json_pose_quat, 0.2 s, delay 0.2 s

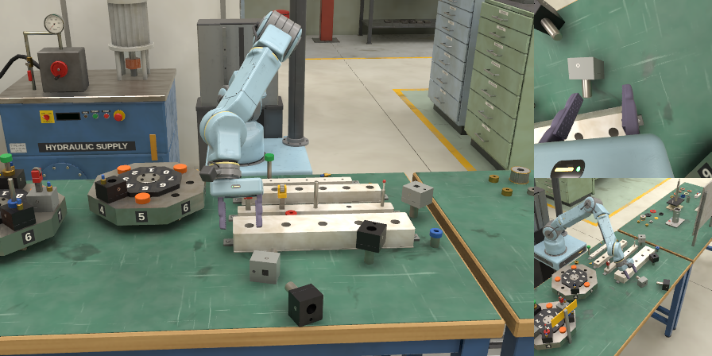R 739 -33 93, 57 1 -82, -7 -100 -7, 61. Base. Camera 1800 0 655, -92 4 -40, 5 100 0
{"arm": {"position": [0.739, -0.033, 0.093], "rotation": [0.021, -0.952, 0.045, -0.301], "gripper": 0.061}, "base": [0.000, 0.000, 0.000]}

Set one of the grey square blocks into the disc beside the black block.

{"arm": {"position": [0.766, 0.013, 0.077], "rotation": [-0.031, -0.960, 0.102, -0.258]}}
